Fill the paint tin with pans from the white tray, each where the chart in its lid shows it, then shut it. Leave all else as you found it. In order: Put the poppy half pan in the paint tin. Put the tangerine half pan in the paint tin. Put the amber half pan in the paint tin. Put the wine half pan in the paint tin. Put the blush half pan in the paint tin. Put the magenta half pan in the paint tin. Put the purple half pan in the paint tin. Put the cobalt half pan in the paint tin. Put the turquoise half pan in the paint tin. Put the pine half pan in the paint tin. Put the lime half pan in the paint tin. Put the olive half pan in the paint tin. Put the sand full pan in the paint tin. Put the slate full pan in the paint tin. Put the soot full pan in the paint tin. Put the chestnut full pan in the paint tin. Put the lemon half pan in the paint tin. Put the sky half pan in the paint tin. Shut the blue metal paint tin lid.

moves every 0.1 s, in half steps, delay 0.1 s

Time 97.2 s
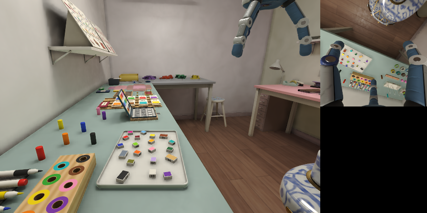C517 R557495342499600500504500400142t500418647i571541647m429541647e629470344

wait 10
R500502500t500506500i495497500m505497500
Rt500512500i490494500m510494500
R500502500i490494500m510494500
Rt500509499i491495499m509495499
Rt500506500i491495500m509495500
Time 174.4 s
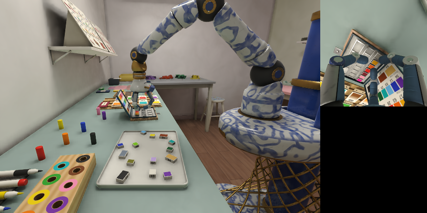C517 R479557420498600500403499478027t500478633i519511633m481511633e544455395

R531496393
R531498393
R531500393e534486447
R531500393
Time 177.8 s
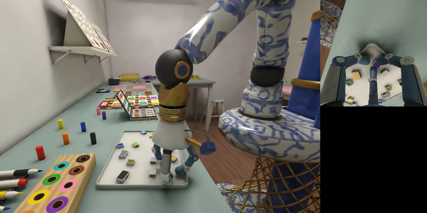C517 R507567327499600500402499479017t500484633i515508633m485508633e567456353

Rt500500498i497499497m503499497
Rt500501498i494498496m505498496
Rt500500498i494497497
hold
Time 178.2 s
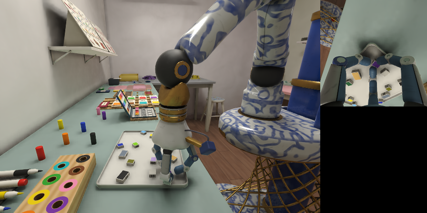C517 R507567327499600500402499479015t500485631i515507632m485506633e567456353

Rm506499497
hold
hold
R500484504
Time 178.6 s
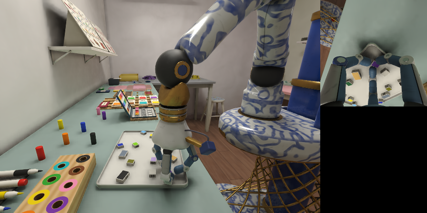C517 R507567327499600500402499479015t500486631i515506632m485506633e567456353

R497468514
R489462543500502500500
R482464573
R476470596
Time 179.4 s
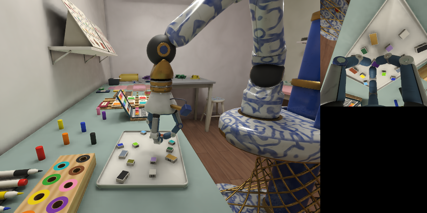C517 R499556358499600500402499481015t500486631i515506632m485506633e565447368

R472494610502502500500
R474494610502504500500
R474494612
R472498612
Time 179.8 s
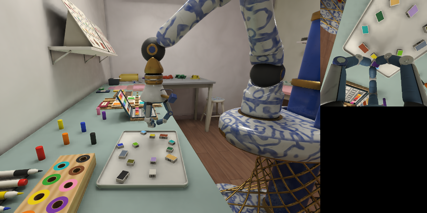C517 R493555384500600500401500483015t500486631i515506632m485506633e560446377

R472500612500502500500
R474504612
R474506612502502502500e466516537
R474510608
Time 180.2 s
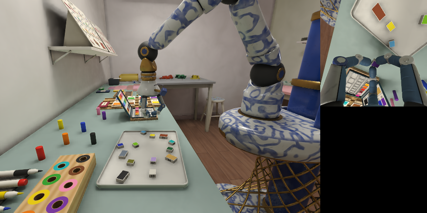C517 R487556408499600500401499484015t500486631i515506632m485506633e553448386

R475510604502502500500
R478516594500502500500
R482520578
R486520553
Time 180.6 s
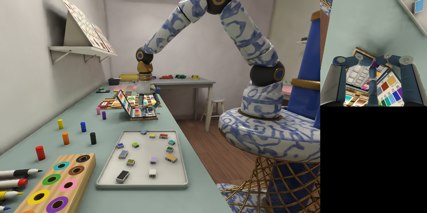C517 R483559426500600500401500485015t500486631i515506632m485506633e546453395

R493518531
R497514514
R500510504
hold
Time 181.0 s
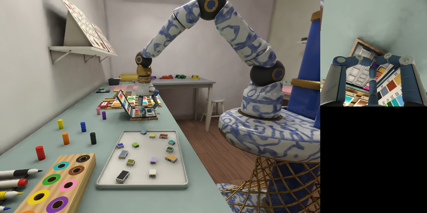C517 R482562429499600500401499485015t500486631i515506632m485506633e543456398

hold
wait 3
R500502500500504500500
R498506500500508500500
R496508500500510500500
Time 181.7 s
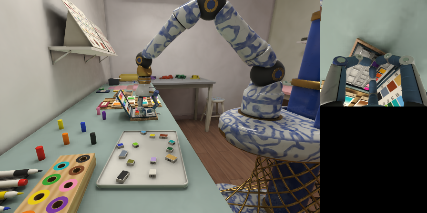C517 R482562429499600500401499487015t500486631i515506632m485506633e543456397

R498508500
R500508500
R502508500
R500506500
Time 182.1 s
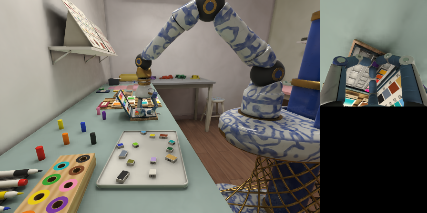C517 R481564429499600500400499491015t500486631i515506632m485506633e542457397

hold
R500500500
hold
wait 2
Rt500499500i495500497m505500497
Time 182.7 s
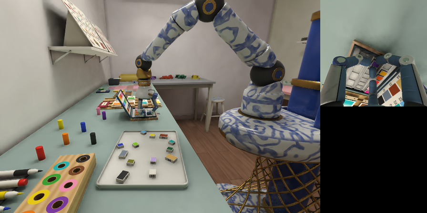C517 R482565428499600500400499491015t500485631i515506632m485506633e542457397

Rt500497501i499502499m502501499
Rt500496502i501504500m499503500
Ri502504500m498503500
Rt500498501m498503500
hold
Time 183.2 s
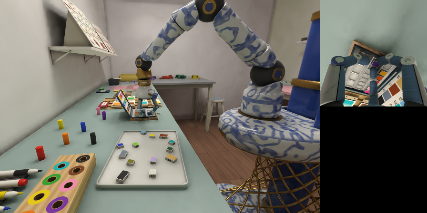C517 R482565428499600500400499491021t500481633i516510632m484509632e542457397

R498494500t500499500
R494490501t500502500i499500500m501499500
R492490501t500505500i496498500m504497500
R492494501
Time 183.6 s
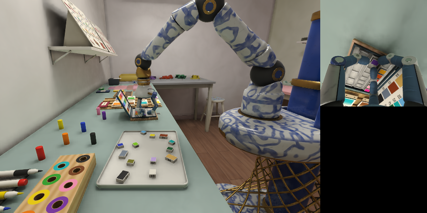C517 R481563429499600500400499491020t500483633i516510632m484509633e542457397

Rt500504500i496497500m504498500
Rt500504500i496497500m504498500
R498500500t500504500i496497500m504498500
R498502500t500500499i499499499m502499499
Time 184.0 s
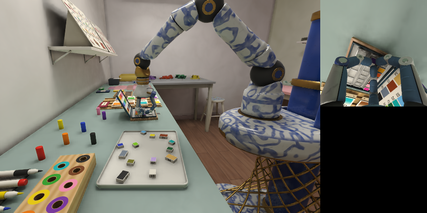C517 R480563429499600500400499491007t500489632i510506632m490506633e542457397

Rt500502498i496498497m504497497
R502502500t500499500i500501500m501500500
R500502500t500502500i497499499m502499499
R500504500t500503499i497498498m503498498
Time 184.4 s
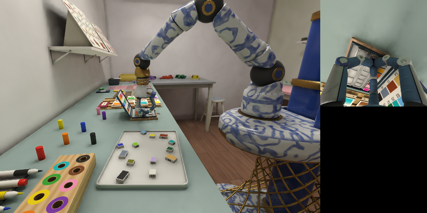C517 R480564429499600500400499491005t500489632i509506631m491505632e541458397

R500506500
R500510500i497498499
R500510500t500498501i502501502m498501502
R500510500t500500501i500500501m501500501
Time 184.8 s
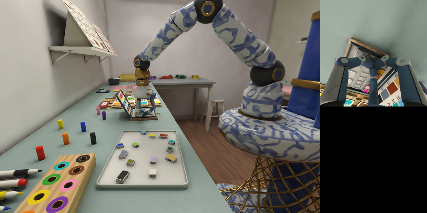C517 R480565429499600500400499491001t500491630i507504630m493503630e541458398

Rt500501500i498499499m503499499
Rt500502500
Ri498499499
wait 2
R500496498t500499501i499500500m501500500
R500480496500498500500t500494501i505503501m495503501
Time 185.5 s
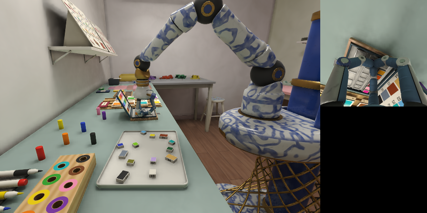C517 R480565429499600500400499491001t500491631i507504630m493504631e541458397

R495466471500494500500t500489502i510506502m490506502
R491460437500490500500t500489501i511506502m489506502e518484466
R484468406500484500500e517488454
R481478391500480500500e513496453
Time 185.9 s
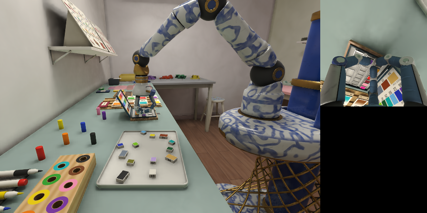C517 R478559420499600500401499485021t500481633i516509632m484509632e544455392

R482488387500478500500e509502455
R482496387498478500500e505508456
R482502387498478500500
R482504387500478500500
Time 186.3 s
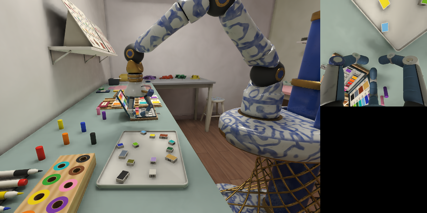C517 R474557397499600500405499470026t500479632i519510633m481510633e546457382

R482508387500478500500
R482512389500480500500
R484518402498482500500
R487520416498486500500
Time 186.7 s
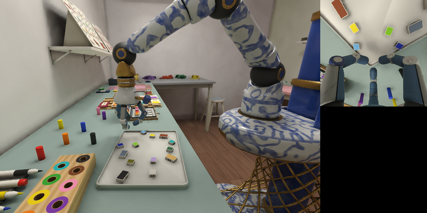C517 R470559371500600501411500455026t500479632i519510633m481510633e544462374

R490518441498492500500
R494516461500496500500
R498514480
R499510492
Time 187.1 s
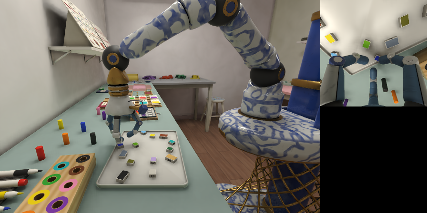C517 R469562362500600501413500451026t500479632i519510633m481510633e542467370

R500506498
R500502500
hold
hold
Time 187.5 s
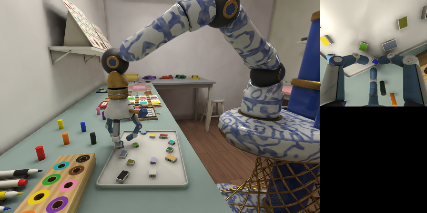C517 R469564361500600500413500451026t500479632i519510633m481510633e542467370

hold
R502506504
R501514506
R502516504
R500512502t500503500i497499500m503499500
R500508502t500505500i495498500m505498500
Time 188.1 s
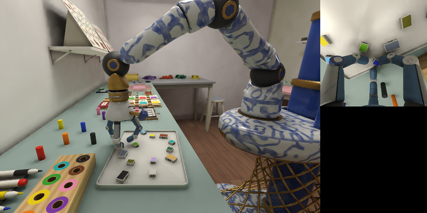C517 R469566362500600500413500451026t500479632i519510633m481510633e542468370

Rt500505500
Rt500504500i496497500m505497500
Rt500503500i497498500
Rt500500499i497498498m503498498
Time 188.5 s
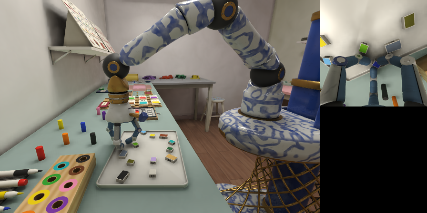C517 R469567362500600500413500451016t500485632i515508634m486507634e541468370

Rt500501498i495498496m505498496
hold
hold
R500500500
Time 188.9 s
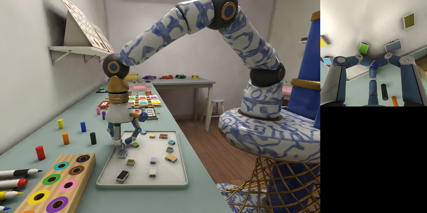C517 R469567362500600500413500451015t500486631i515507632m485506633e541468370

R500498500
R502486502
R501470508
R506462535500504500500
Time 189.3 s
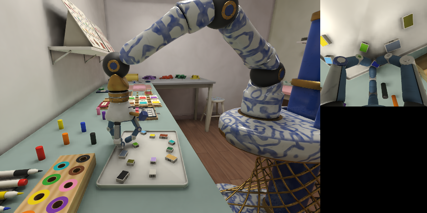C517 R469563364499600500413500451015t500486631i515507632m486506633e542466371

R511460564500510500500e518464524
R515464588500514500500e517462530
R516472600500514500500e512466537
R517482606500516500500e510472541
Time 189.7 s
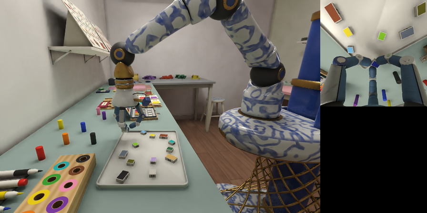C517 R472557379499600500409499459015t500486631i515507632m485506633e545459377

R519486607500518500500
R519490605500518500500
R517494606500518500500
R517498606500518500500
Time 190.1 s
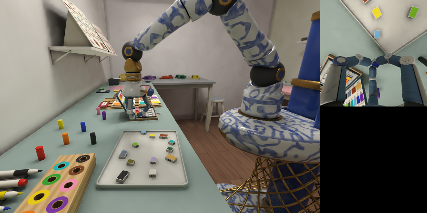C517 R476555404498600499404498472015t500486631i515507632m485506633e546455386

R519502607502516500500
R519506605502514498500
R516510598500514500500
R513518584500512500500
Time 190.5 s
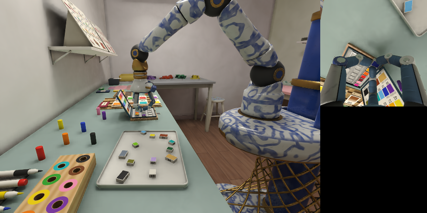C517 R479556423499600500402499481015t500486631i515507632m485506633e545454396

R511522568500508500500e486512523
R508522543
R503518524502502500500
R503514510
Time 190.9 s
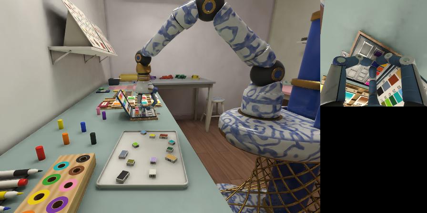C517 R481561434499600500401499486015t500486631i515507632m485506633e542456400

R502510504
hold
hold
hold
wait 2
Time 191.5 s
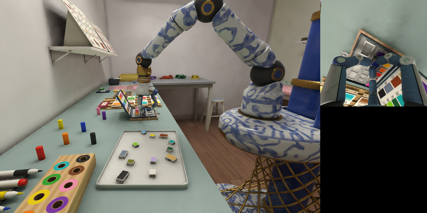C517 R481562434499600500401499486015t500486631i515507632m485506633e542457400

R500502498500498500500
R500506498500496500500
R500510498
R500510498
R500508500
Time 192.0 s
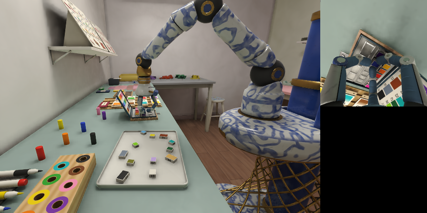C517 R481564433499600500401499484015t500486631i515507632m485506633e541458400

R500506500
R500506500
hold
hold
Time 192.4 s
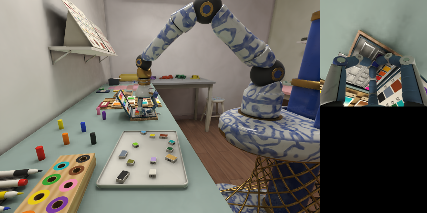C517 R481565433499600500401499484015t500486631i515506632m485506633e541458400

hold
Rt500499500m505500497
Rt500498501i498501499m502502498
Rt500496502i501503500m499503500
Rt500496502i502503501m498503500
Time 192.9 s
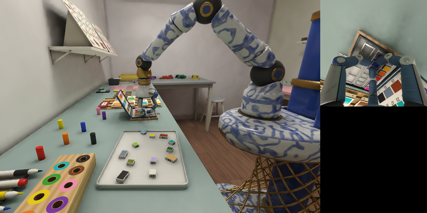C517 R481565433499600500401499484017t500484631i515507632m485507632e541458400

Ri502503501m498503501
hold
R498496500i502502501m500501500
R494490499i502502501
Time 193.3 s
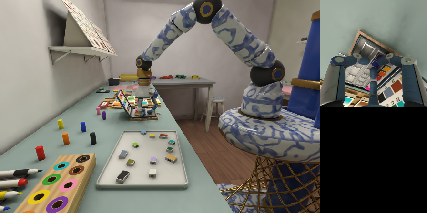C517 R481565433499600500401499484021t500481633i516509632m483510633e541458400

R492490501t500506500i496498501m504497500
R492492501t500505500i496497500
R494498501t500505500i495497500m504497500
R496500500t500504500i495497500m505497500
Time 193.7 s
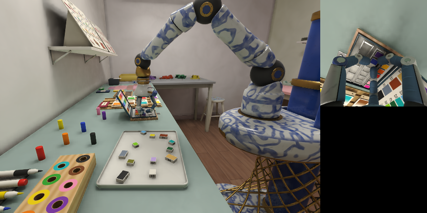C517 R479563433499600500401499484015t500486633i514508633m486508633e541458400

Rt500500499i499499499m501500499
Rt500502499i496498498m504498498
R500502500t500502500i498499500m502499500
Rt500501500i498499499m502499499
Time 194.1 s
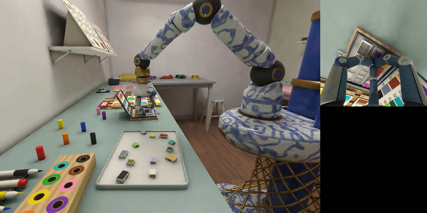C517 R479563433499600500401499484006t500489632i510506632m490505632e540459400

R500504500t500503499i496497498m504498498
Rt500501500i499499500m501500500
R500506500t500501499i498499499m502499499
R500508500t500502498i497498498m503498498
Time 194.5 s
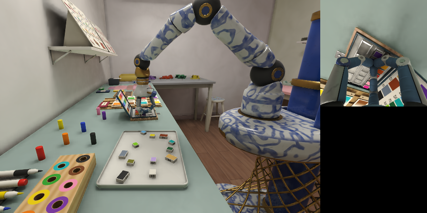C517 R479564433499600500401499484002t500490632i508504632m492505631e540459400

R500510500t500500501i501501501m499500501
R502510500t500499501
R502510500t500501500i499500500m501500500
R500510500i497499499m503498499
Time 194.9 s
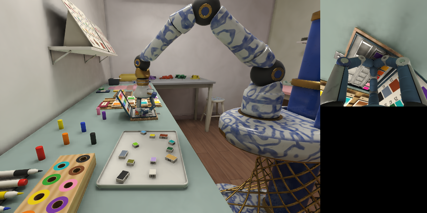C517 R479565433498600500401498484001t500491631i507504631m493504630e540459400

Rt500501500
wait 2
R500492500t500500501i498499499m501499499
R503478492500502500500t500495502i503502501m496502501
R513466469500512500500t500490502i509506502m491505502
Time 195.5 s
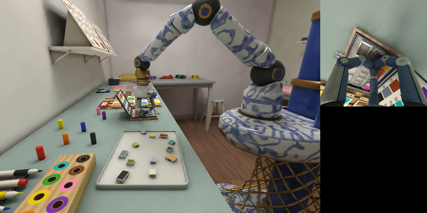C517 R479563433498600500401499484002t500490631i507504631m492504631e541458400

R528462441500522500500t500488501i511507502m489506502
R537470419500530500500
R540480412500534498500t500496500
R540488412498536498500
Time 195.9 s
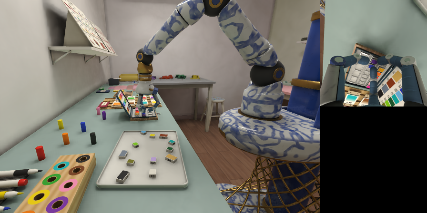C517 R485558421498600500400498501024t500479633i517510633m483510633e549451391

R539492416498536498500m499501500
R539496418500536500500
R537500419500536500500e538488450
R537502419500536498500
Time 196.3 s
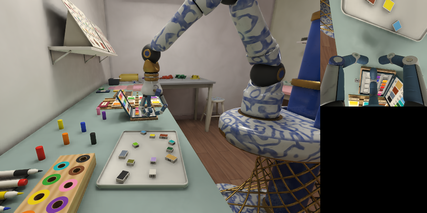C517 R493557403498600500404498527026t500479633i518511633m481511633e558447381

R537502419498536498500
R537504417498536500500
R539506416500536500500
R540512412500534498500
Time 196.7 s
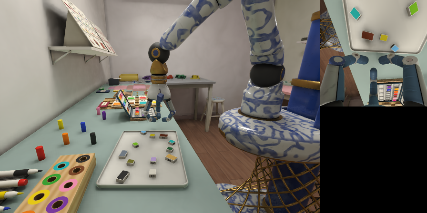C517 R501557386499600500414499551027t500479633i518511633m481511633e565445372

R539514414500532500500
R534516425498526500500
R528516441498518500500
R518516460500510500500
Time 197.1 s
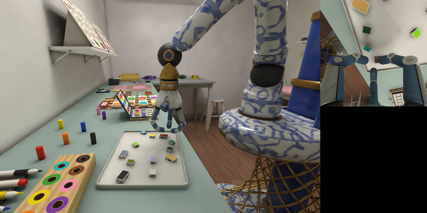C517 R509561368499600500427499568027t500479633i518511633m481511633e571445365

R511514475
R505510486
R502508496
R500504500
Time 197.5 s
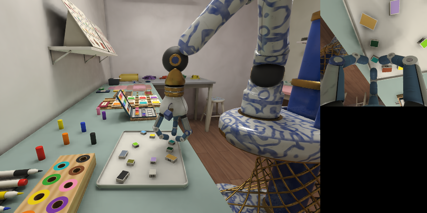C517 R511563364499600500428499569027t500479633i518511633m481511633e572446363

hold
hold
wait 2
R504508500498502498500
R506514499
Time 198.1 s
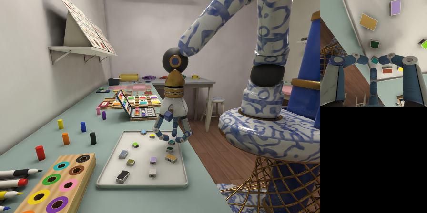C517 R511564364499600500428499570027t500479633i518511633m481511633e571447363

R506516499500502500500
R504512500t500503500i497498500m502499500
R500508500t500505500i495497500m504498500
R498504500t500505500
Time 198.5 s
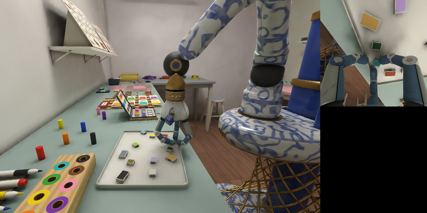C517 R512567364500600500429500570022t500481633i516509633m483510633e570448362

Rt500504500i495497500m504497500
Rt500501500i499499500m502499500
Rt500500499i497498498m503498498
Rt500501498i495498496m505498496
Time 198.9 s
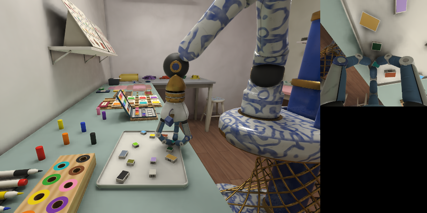C517 R511567364499600500429500570017t500484633i514507633m485508633e570448362

hold
hold
hold
hold
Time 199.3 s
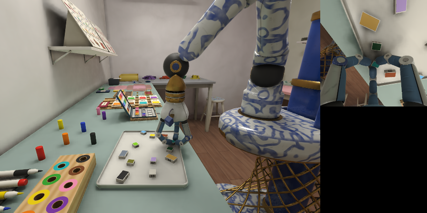C517 R511567364499600500429500570015t500485631i514506632m485507632e570448362

R500486504
R497470512500498500500
R486460537500490500500e506486521
R473462564500480500500
